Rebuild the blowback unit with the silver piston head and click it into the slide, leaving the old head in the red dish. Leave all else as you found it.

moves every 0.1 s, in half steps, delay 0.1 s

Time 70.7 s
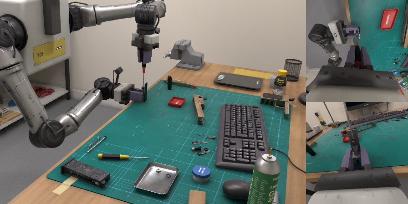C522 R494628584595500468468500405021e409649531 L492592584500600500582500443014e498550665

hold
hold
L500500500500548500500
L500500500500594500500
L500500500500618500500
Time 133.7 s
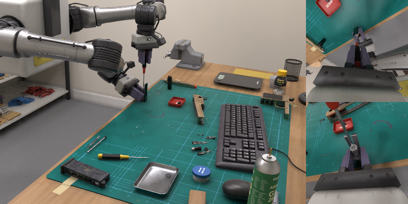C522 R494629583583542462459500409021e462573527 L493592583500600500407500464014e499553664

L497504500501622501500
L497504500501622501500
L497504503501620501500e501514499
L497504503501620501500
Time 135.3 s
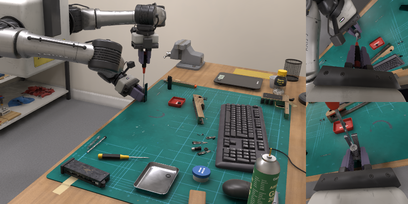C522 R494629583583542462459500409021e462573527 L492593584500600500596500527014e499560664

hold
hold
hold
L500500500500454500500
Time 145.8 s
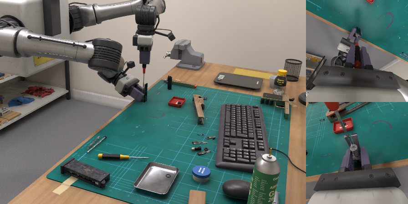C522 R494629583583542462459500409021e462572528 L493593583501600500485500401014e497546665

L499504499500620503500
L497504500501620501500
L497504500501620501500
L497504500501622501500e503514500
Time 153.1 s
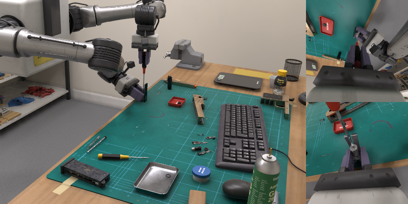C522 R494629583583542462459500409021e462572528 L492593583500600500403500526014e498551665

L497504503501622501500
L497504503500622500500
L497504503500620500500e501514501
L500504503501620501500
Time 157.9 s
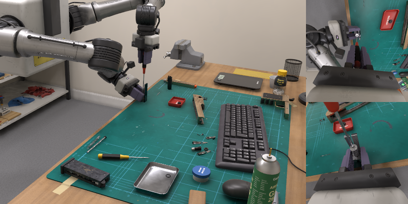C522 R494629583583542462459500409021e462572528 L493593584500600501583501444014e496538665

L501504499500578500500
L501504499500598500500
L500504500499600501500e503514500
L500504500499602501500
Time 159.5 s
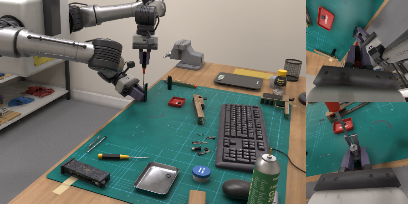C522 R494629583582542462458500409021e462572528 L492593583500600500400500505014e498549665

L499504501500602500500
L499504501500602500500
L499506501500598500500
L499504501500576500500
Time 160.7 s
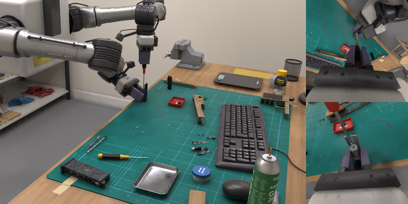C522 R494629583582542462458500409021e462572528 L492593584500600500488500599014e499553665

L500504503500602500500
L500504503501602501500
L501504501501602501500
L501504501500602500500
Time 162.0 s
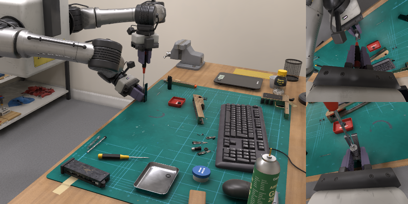C522 R494629583583542462459500409021e462573528 L492592584500600500589500546014e499556665

L500500497500386500500
L499502499500382500500
L499498499500382500500e499488499
L499498499500382500500
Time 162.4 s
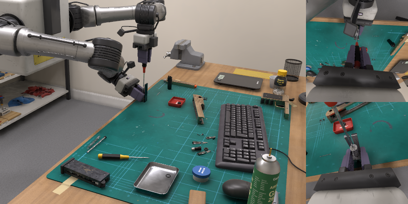C522 R494629583583542462459500409021e462572528 L492592584500600500538500592014e499554665

L501498499500382500500e497482500
L500500497500382500500
L501500499500380500500
L500500500500380500500e497484500
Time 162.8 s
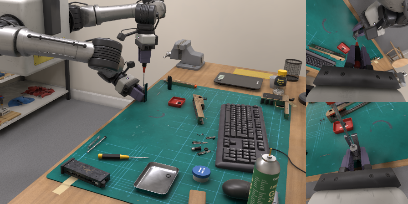C522 R494629583583542462459500409021e462572528 L492592583500600500457500590014e498550665

L501500499500380500500
L501500499501382499500
L503500500500382500500
L501500501500390500500e497484500
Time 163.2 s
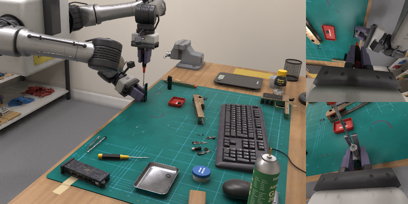C522 R494629583583542462459500409021e462572528 L492592583500600500404500528014e498548664

L501506501500428500500
L500512500500470500500
L500512500
hold
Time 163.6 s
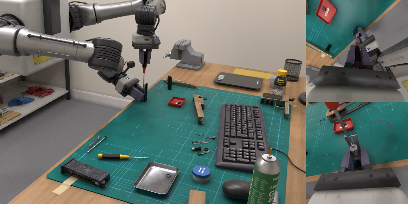C522 R494629583583542462459500409021e462572528 L493593583500600500403500476014e498546665

hold
L499506499500528500500
L499506499500556500500
L497506500500570500500
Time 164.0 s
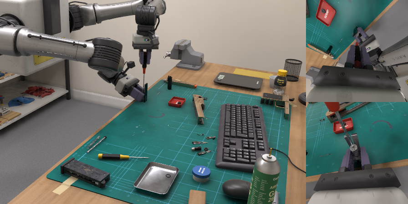C522 R494629583583542463459500409021e462572528 L493593583500600501401500487014e498547665

L499506501500570500500
L499506501500570500500
L499506501501572501500e501508499
L497506500501572501500
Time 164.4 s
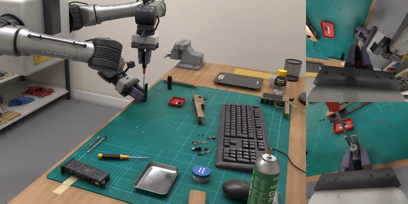C522 R494629583583542462459500409021e462572528 L492593583500600500406500534014e498549665

L497506500500572500500
L499506501500572500500
L499506501499572501500e500506503
L499506501501572501500
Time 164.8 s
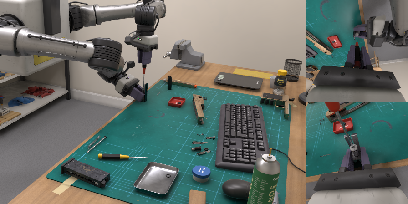C522 R494629583582542462458500409021e462572528 L492593583500600500433500574014e498550664

L499506501500572500500
L499506501500574500500
L499506501500574500500
L499506501501572501500
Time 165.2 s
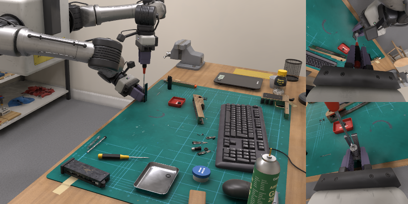C522 R494629583582542462458500409021e462572528 L492593583500600500476500597014e499551665

L499506501501572501500e501508499
L499506501500572500500
L499506501500572500500
L499506501500572500500
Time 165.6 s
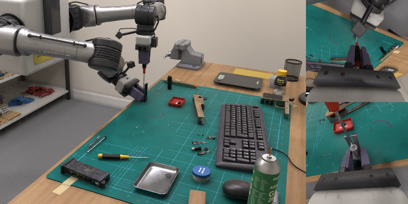C522 R494629583582542462458500409021e462572528 L492593584500600500524500597014e499553665

L499506501501572501500e500504500
L499506501501572501500
L500506503500572503500
L500506503499574501500
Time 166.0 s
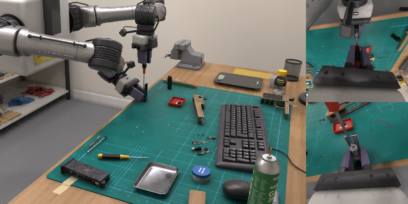C522 R494629583582542462458500409021e462572528 L492593584500600501567499575014e499554665

L500506500500568500500
L500506500500546500500
hold
hold
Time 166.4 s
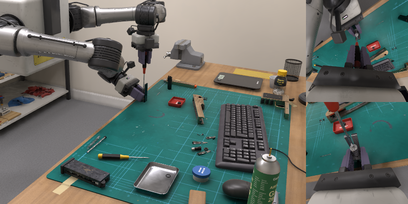C522 R494629583582542462458500409021e462572528 L493593584500600500589500545014e499555665

hold
R500500500500498500519 L497486500
L500466500500498500500
L503458497500470500500e497466495
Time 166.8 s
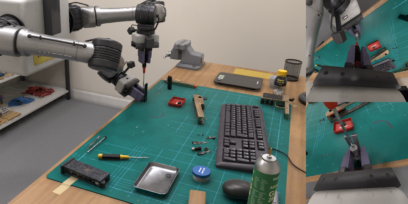C522 R494629583583542463459500409021e462572528 L492591584500600500590500545014e499555665

L507468495500444500500
Re495534485 L505482497501454499500
R499500501e487572470
Re481588464
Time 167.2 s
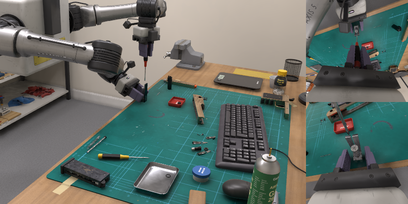C522 R494628583583542463459500409040e462574527 L493585583500600501574500567014e498550664

Re475588470 L499500499500500500500
Re472588475 L500500500
Re468588482
Re464588487
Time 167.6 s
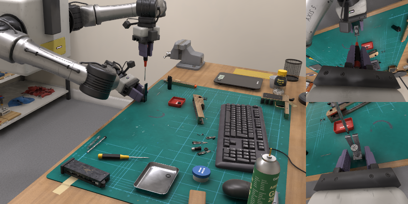C522 R494628583583542463459500409040e457592520 L493585583500600501574499568014e499550664

Re461584493
Re459582498
Re454580504
R496498502e457570510 L500500500500488500500
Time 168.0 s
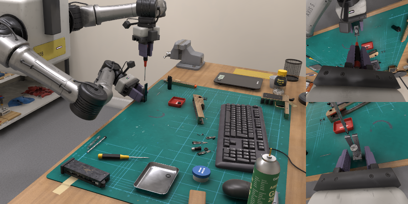C522 R494628583582542463459500409040e450609519 L493585583500600501574499568014e498550664

R481490510e467552516 L504496498500452500500
R465480509500496500500e463554515 L505492497500418500500
R456460496501482508500e467538487 L507488495500400500500
R456446472503468518500 L507490495500398500500
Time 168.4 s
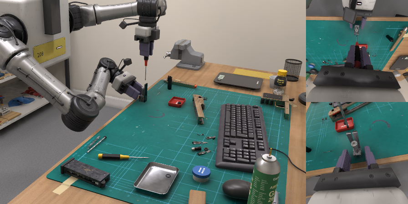C522 R489626584583543465461500408040e442621521 L494584583500600501542500591014e498548664

R467438444503454527500 L508492491500398500500
R481436427503446532500e492454379 L508492491500398500500
R484436422504442535500e486440368 L507492493501396499500e497478495
R490436424502436531500e473436367 L508492491500398500500e495478493
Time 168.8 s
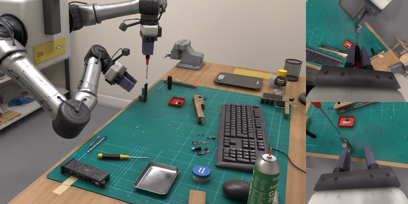C522 R483613573580560493493497400040e438620505 L495583582499600500472499596014e498545663

R503442428500426524500 L515496484501400508500e499488489
R518446428500416516500e440442375 L520498475498404520500e502500486
R531450429500412506500e437446393 L525506463495408530500e507512483
R538452432501410501500e447446415 L524512460492414536500e508524485
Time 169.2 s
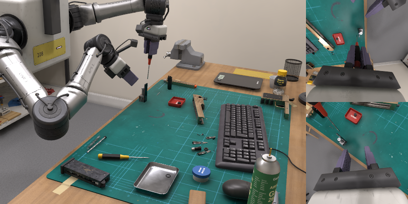C522 R484602558563571531546499411040e430607479 L499582578491600498417494555014e498543661

R540454434501412501500e469446441 L522518460490414539500e508530494
R538454435503416500500 L517520462488414540500e506532502
R529464449503432500500 L513524464489412543500e504536514
R519474466501450499500 L506526466489408543500e501534523
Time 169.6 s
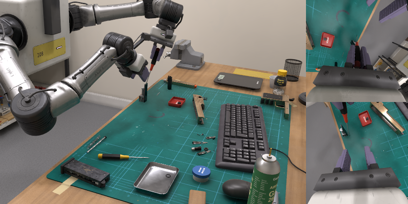C522 R492593545534571562588500452040e423597466 L503586569470593479405470500014e499548659

R508488485501474499500 L499528467489408543500
R501494496501490499500 L492526469489408543500
L485526468489410543500
R500502500 L481526467490416539500e494510534
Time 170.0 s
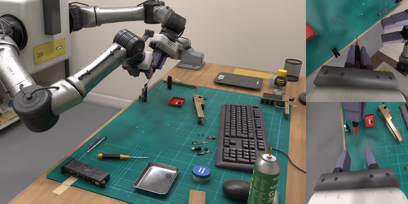C522 R493590542523570567595499468040e424594466 L502591563467580450437442449014e499555664

L481520473491434532500
L485510481494454522500
L491506489498476511500
L496502496
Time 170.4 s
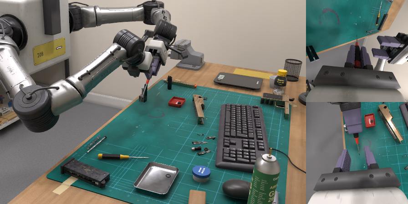C522 R493590542523570567595499468040e424594466 L499595557476571434476430433014e498557669

hold
hold
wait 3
R505516512
R510530528499502501500
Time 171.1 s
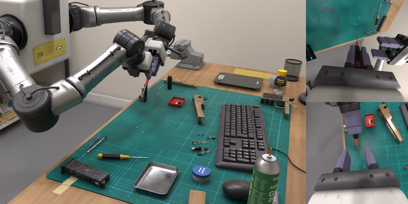C522 R493590542523570567595499468040e424594466 L499595557477571434477430433014e498556669

R515544540500502503500
R517544544
R514542539
R509530529
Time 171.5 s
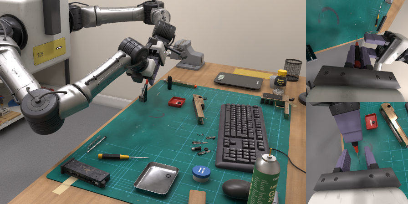C522 R496599550523571567594501467040e427598471 L499595557477571434477430433014e498556669

R505516515
R503506505
hold
R500500500500500500467
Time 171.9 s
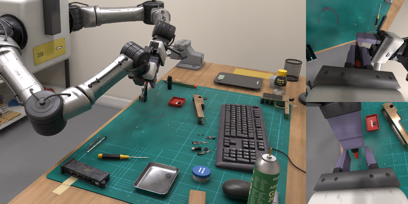C522 R497602553523571567594501467040e429601473 L499595557477571434477430433014e498556669

hold
hold
hold
hold
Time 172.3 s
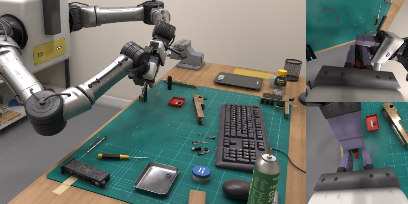C522 R497602553523571567594501467022e429601473 L499595557477571434477430433014e498556669

hold
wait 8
L499500501499500501522
hold
L499500501500500500500
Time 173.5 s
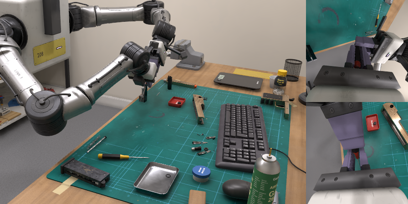C522 R497602553523571567594501467016e429601473 L499595557477571434477430433014e498556669

hold
hold
hold
hold
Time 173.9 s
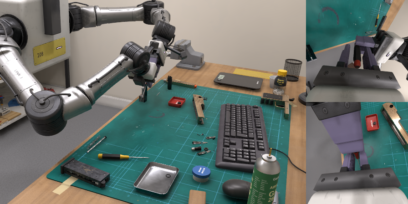C522 R497602553523571567594501467016e429601473 L499595557477571434477430433036e498556669

hold
L503492505
L507478519
R500500500 L514460542501500499500
L521446567503498497500
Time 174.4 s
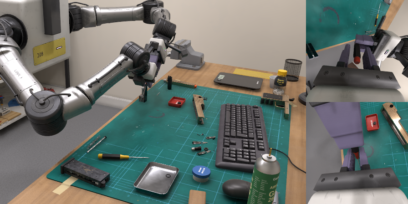C522 R497602553523571567594501467016e429601473 L500592560477571434477430433036e498556670

L524462588510496485500e472464568
L521500604524492470500e465456573
R501502490497492497500 L517530611534488458500e461454572
R502508470491478495500 L516542615537486452500
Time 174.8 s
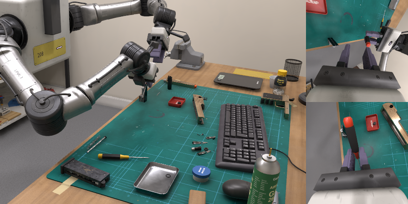C522 R497602553523571567594500467016e429601473 L504588578490580441471441425036e492549684

R508516443482458490500 L517542617538486451500
R513522418472436486500 L519542615538486451500
R515526398465422482500 L519542615538486451500
R517528390463416481500 L519546615538486451500
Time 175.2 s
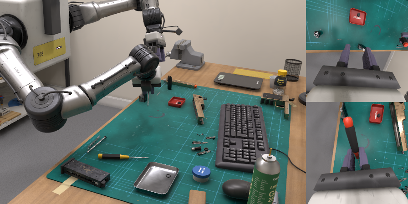C522 R499606540507579561599490502016e429597472 L507596602525590464464474410036e484545697

R517530387462416480500 L518554604532488461500e469522547
R518530385462414480500 L518568585520492478500e473532540
R520530384462414480500 L517570563509496490500e475534537
R524528382462414480500 L512558540
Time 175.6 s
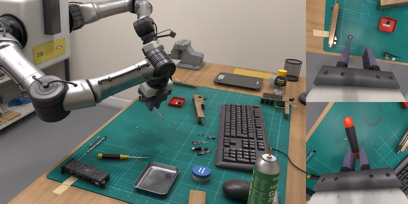C522 R503612517489592537578485560016e433589472 L511608622547587483468499405036e477550707

R523530387462414477500 L506534521
R522534394463412478500 L502514507
R519544418472412478500e489486485 L500504503
R514554454484412478500
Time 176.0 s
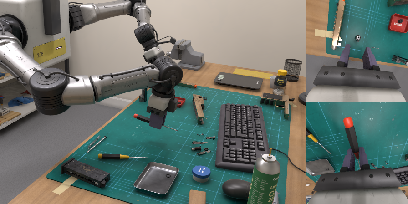C522 R507618495490599506527497596016e434583471 L512614625548586483468500405036e475554711

R506558481495424482500
R500552497499448489500
R500538500500474494500
R501532501
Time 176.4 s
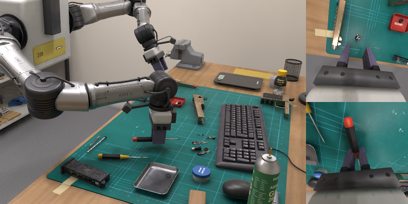C522 R508629491499600500481500598016e431585468 L512614626548586483468500405036e475554711

R503524500
hold
hold
hold
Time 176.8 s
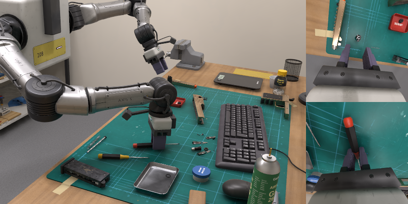C522 R508633491499600500480500598016e430587468 L512614626548586483468500405036e475554711

hold
hold
hold
hold
R500500500500500500520
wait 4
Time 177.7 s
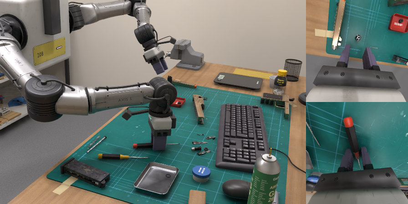C522 R508633491500600500480500598029e430587468 L512614626548586483468500405036e475554711

hold
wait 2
R500488500
R500468500
R498446506504508501500
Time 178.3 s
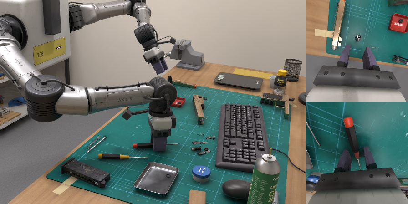C522 R508632491499600500480500598036e430587468 L512614626548586483468500405036e475554711

R490432515510522504500
R482436527519546509500
R477452535529572515500
R473466543538588520500e485510490
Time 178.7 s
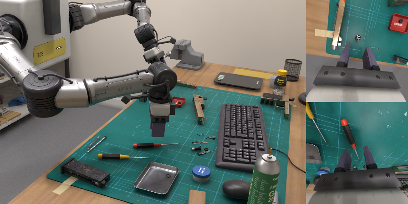C522 R507620494498600507496493600036e430583467 L512614626548586483468500405036e475554711

R470472546541594520500
R472472547541594520500
R473474548541594520500
R475472547541594520500
